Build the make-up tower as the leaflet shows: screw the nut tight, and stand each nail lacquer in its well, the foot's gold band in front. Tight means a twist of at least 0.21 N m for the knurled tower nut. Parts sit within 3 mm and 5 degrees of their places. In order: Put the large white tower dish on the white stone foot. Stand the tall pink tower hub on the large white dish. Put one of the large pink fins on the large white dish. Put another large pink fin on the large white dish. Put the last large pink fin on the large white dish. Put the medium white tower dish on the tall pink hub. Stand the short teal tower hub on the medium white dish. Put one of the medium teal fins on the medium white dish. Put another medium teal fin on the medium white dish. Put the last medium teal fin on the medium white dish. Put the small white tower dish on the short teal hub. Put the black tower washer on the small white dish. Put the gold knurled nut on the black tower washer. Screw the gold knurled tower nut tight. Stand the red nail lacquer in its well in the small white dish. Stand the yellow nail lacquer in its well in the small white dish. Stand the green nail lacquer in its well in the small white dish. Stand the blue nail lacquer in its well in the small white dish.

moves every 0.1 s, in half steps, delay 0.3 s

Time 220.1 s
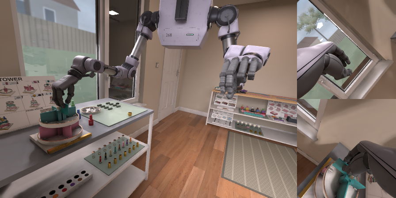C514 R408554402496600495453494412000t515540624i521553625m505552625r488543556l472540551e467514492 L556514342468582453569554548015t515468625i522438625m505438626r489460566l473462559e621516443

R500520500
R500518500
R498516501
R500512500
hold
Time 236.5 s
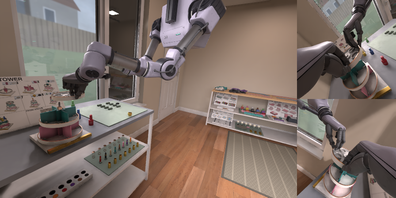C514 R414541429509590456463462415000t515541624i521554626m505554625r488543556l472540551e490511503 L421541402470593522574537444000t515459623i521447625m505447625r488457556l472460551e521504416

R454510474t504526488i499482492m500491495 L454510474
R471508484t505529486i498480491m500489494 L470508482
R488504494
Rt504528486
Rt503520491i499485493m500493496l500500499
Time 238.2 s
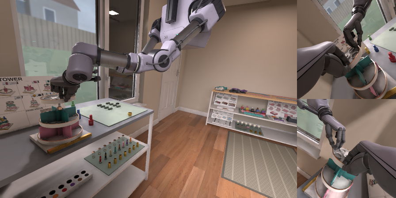C514 R404545424508589456463461416000t515542624i521554626m505554625r488543556l472540550e481506500 L412544397469592522573538443000t515459623i521447625m505447625r488457556l472460551e512495409

R497526500t503520492i499484493 L497528500
R498522501t503523490i499483492m500491495 L499522498
R500520500t503521491i499484493m500492496 L502520499500500500500
R500518500t503520491m500493496 L500516500
R500516500t504523490i499483492m500491496 L499516498
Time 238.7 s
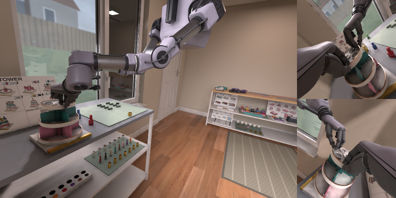C514 R405552424503589455461460417000t515541624i521554626m505554625r488543556l472540550e483507500 L412552397467592522570539440000t515459623i521447625m505447625r488457556l472460551e509491406

R501516502t503520492i499484493m500493497 L502516499
R500512500t503522491 L502510499
R500504500t503520492 L500504497
Rt503522491
Rt504525489i499482492m500491496
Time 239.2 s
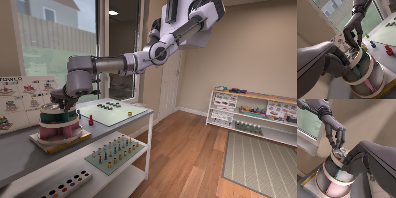C514 R405556424503589455461459417000t515541624i521554626m505554625r488543556l472540550e482507500 L412556397467592522570540440000t515458623i521447625m505447625r488457556l472460551e507488404

Rt503520492i499486494m500493497 Lt504481492i499512495m500512494
Rt501507498i500495498m500497499 Lt501493498i500504499m500504498
Rt500499500i500501500m500501500 Lt500501500i500499500m500499500
hold
Rt500499500m500501500 Li500500499
Rt500499500i500500499m500501500 Lt500501499i500500499m500500499
Rt500497500i500503500m500503500 Lt500503500i500498500m500498499
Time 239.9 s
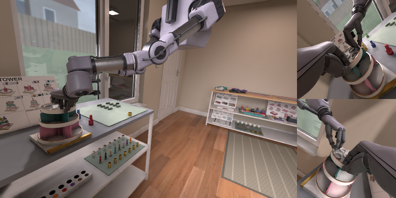C514 R405556424503589455461459417000t515540624i521555626m505555625r488543556l472540550e482507500 L412556397467592522570540440000t515460623i521445626m505445626r488457556l472460551e507488404

Rt500493500i501508500m500508500r500499503l500499503 Lt500508500i501494500m500493499r500501503l500501502
Rt500493499i501507499m500509500r500497506l501498505 Lt500507501i501493500m500493499r500501505l500501504
Rt500495500i500504499m500508500r500497507l501498506 Li500496500m500496500r500501505l500501504
Rt500498500i500501500m500502500r500498506l500499505 Lr500501505l500501505
Ri500499500m500499500l500499504 Lm500501500r500501504l500501504
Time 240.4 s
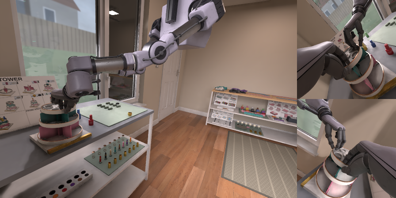C514 R405556424503589455461459417013t515534624i522562625m505562625r488542559l473539553e482507500 L412556396467592522570540440013t515466623i522439625m505438625r488458559l472461553e507488404

Ri500499500m500497500r500500502 Lm500501500r500502504l500501504
hold
Rr500500501
hold
hold
hold
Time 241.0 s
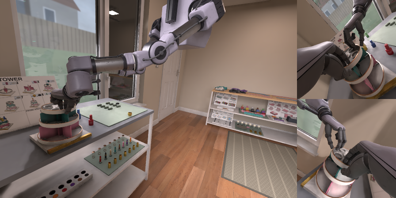C514 R405556424503589455461459417016t515531624i522562625m505562625r489540566l473537559e482507500 L412556396467592522570540440015t515468624i522438625m505438625r489460566l473462560e507488404

hold
L500500503
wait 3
R503486508500502500500 L505480496
R506474522502506499500t500499500i500501500m500501500 L514460492498496501500
R511484546505512496500 L535454484498488504500
R515504565506516495500 L555458477499480506500
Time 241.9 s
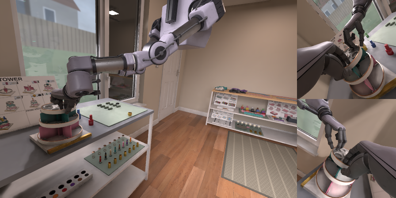C514 R405556424503589455461459417016t515531624i522562625m505562625r489540566l473537559e483507501 L412556397467592522570540440015t515468624i522438625m505438625r489460566l473462560e508490405

R520518582508520497500t500499500i500501500m500501500 L572458470500474507500
R522522595509524496500 L580452464499472508500
R523524602508526494500t500498500i500502500m500502500 L588450461497470510500
R523524607508526494500 L589444460497468510500
R523524607511526495500t501498500i500502500m500502500 L591444461497468510500
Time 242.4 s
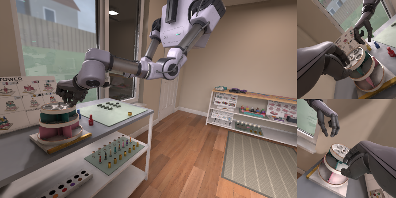C514 R409555439500591459449464421018t515530624i522564625m505564625r489540566l473537559e495515511 L424544391460591515576542451015t515468624i522438625m505438625r489460566l473462560e530509412

R524524604511526495500 L588446461497468510500
R524524604511528495500t500498500i500502500m500502500 L588446458497468510500
R523524607511528495500 L588446458500468510500
R523524607511528495500t500498500i500502500m500502500 L588446458498468511500
R521524604509526496500 L582448463497470510500
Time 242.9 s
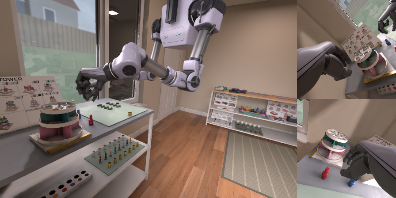C514 R414561467496594467430474433023t515528624i522566625m505566625r489540566l473537559e509519529 L446530380451587500583547472015t515468624i522438625m505438625r489460566l473462560e557517414

R522524605511526495500t500498500i500502500m500502500 L572454467498472507500
R523526607510526493500 L557464473498478507500
R523524602511526495500t500498500i500502500m500502500 L536478481498486504500
R521524604511526495500t500498500 L516488491
R521524604511526495500t500498500i500502500m500502500
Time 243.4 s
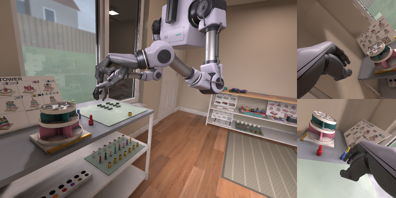C514 R421567495494597477415483450028t515525624i522569625m505569625r489540566l473537559e520517549 L467517370446583486584553493015t515468624i522438625m505438625r489460566l473462560e581516410

R522524608511528495500t500498500
R523524607511528495500t500498500i500502500m500502500
R524524604509528496500t500498500
R522524605509526496500t500498500i500502500m500502500
R523526607511526495500
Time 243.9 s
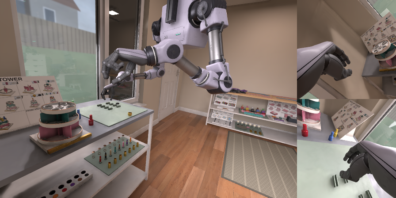C514 R426573522495599486405491471033t515523624i523571625m505571625r489540566l473537559e526510567 L470514369446582483584555496015t515468624i522438625m505438625r489460566l473462560e583516409

R522524605511526495500t500498500i500502500m500502500
R521524601511526495500
R518520589509524496500t500498500
R513516569506518495500
R509510543503512498500
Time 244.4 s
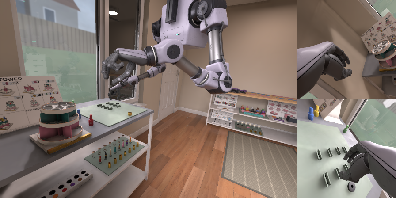C514 R432579549498600495400497493039t515520624i523574625m505574625r489540566l473537559e528500582 L470514369446582483584554496015t515468624i522438625m505438625r489460566l473462560e583516409

R504504519
R501502504
hold
R500500500502500499500
hold
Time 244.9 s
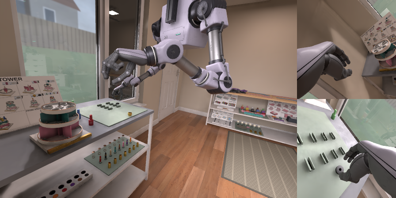C514 R435582563500600499400500505041t515519624i523575625m505575625r489540566l473537559e528497586 L470514369446582483584554496015t515468624i522438625m505438625r489460566l473462560e583516409

hold
R500516500
R498530501
R498538501
R500534503
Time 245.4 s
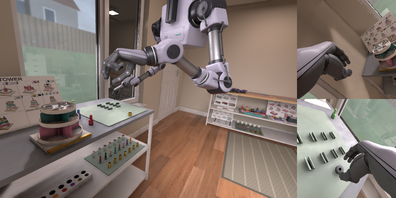C514 R435583563500600500400500505041t515519624i523575625m505575625r489540566l473537559e528497585 L470514369446582483584554496015t515468624i522438625m505438625r489460566l473462560e583516409

R500532503
R500526500
R499516498
R500506500
hold
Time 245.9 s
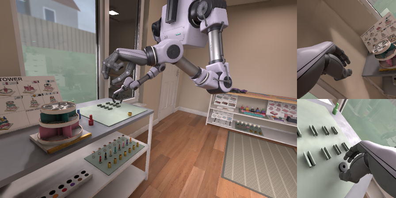C514 R435592563500600500400500505041t515519624i523575625m505575625r489540566l473537559e527503579 L470514369446582483584554496015t515468624i522438625m505438625r489460566l473462560e583516409

Rt500502500i500499500m500499500
Rt500505500i500496500m500496500
hold
Rt500505500i500496500m500496500
Rt500505500i500496500m500496500
Rt500505500i500496500m500496500
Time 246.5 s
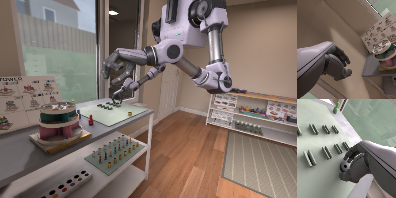C514 R435592563500600500400500505037t515520624i523572625m505572625r489540566l473537559e527503579 L470514369446582483584554496015t515468624i522438625m505438625r489460566l473462560e583516409

Rt500506500i500496500m500496500
Rt500506500i500496500m500496500
Rt500507499i500496500m500496500
Rt500508499i500496500m500496500
R500500500t501503499i500498500m500501500
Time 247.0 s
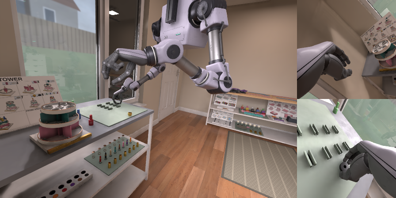C514 R435592563501600500400501505029t515522625i522566625m505566625r489540566l473537559e527503579 L470514369446582483584554496015t515468624i522438625m505438625r489460566l473462560e583516409

R500486500t501508498i500498499m500498499
R500468500t501512497i500496498m500496498r500500497l500501498
R500458503t501515497i499493498m500493498l500500497
R500462500m500493497r500500497
R500476500r500500497l500500498
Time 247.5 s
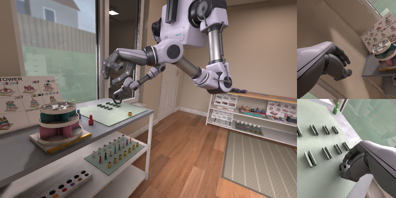C514 R435589563500600500400500505025t515525624i522565625m505565625r489540565l473537559e527501581 L470514368446582483584554496015t515468624i522438625m505438625r489460566l473462560e583516409

Rl500500498
R500498500r500500497l500500498
hold
Rr500501497l500501498 B500500501
B500499507
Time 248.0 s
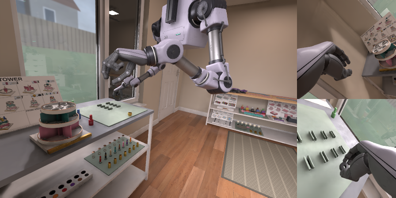C514 R435584563500600500400500505024t515525624i522564625m505564625r489540560l473537555e528498585 L470514369446582483584554496015t515468624i522438625m505438625r489460566l473462560e583516409

B500498518
Rr500501499l500501498 B501497532
B502496545
B502494557
Rr500501499l500501499 B502493565
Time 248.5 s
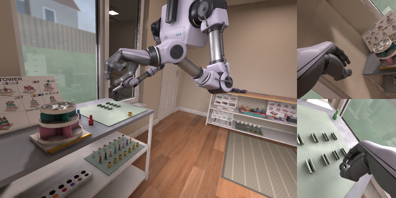C514 R431584558500600500400500500024t515525624i522564625m505564625r488541557l473539552e523498585 L475514366447582480584554500015t515468624i522438625m505438625r489460566l473462560e586516411

B502493571
B502493578
B502492581
B502492579
B503492577
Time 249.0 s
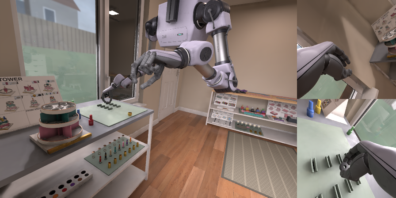C514 R414584530500600500403500476024t515525624i522564625m505564625r488543556l472540550e497498577 L502514353453582468581555520015t515468624i522438625m505438625r489460566l473462560e600516424

B503493571
B502494564
B501495555
B501496543
B501497530
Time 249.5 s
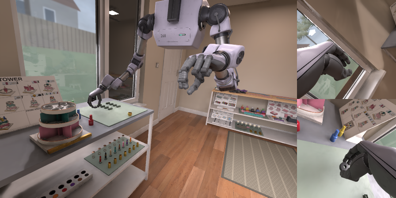C514 R404584494500600500412500452024t515525624i522564625m505564625r488543556l472540550e471498562 L535514347463582457573555541015t515468624i522438625m505438625r489460566l473462560e611516441

B501498516
hold
hold
hold
hold
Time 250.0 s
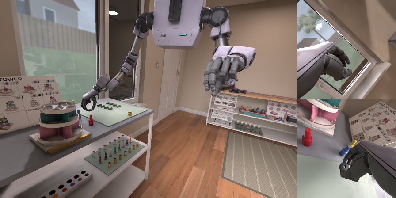C514 R403584481500600500417500444024t515525624i522564625m505564625r488543556l472540550e463498555 L548514347467582453569555548015t515468624i522438625m505438625r489460566l473462560e614516448

hold
R497484482500496500500
R493466463500492500500
R487446438500486500500
R485436429500482500500
R483426419500480500500
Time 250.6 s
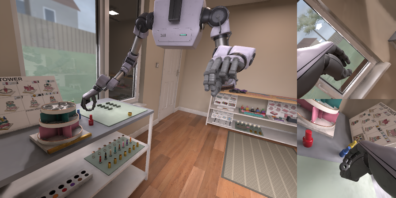C514 R402581478500600500419500441024t515525624i522564625m505564625r488543556l472540550e462497555 L548514347467582453569554547015t515468624i522438625m505438625r489460566l473462560e614516448

R483428419500482500500
R483426416500482500500
R485424415500480500500
R483424416499480498500
R483426416499480498500
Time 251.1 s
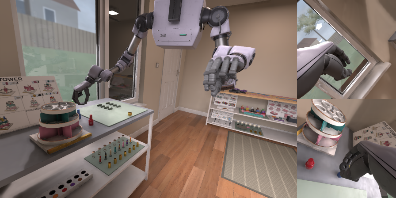C514 R398563458500600500429500429024t515525624i522564625m505564625r488543556l472540550e451498547 L547514347467582453569554547015t515468624i522438625m505438625r489460566l473462560e614516448

R486428413500482500500
R490436408500482500500
R498458402500486500500
R505478395500490500500
R514502393
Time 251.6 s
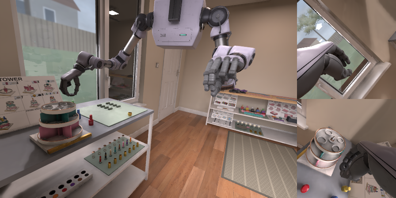C514 R394545436500600500442500418024t515525624i522564625m505564625r488543556l472540550e444502530 L547514347467582453569554547015t515468624i522438625m505438625r489460566l473462560e614516448

R519514400
R518518423
R514514445
R507508473
hold
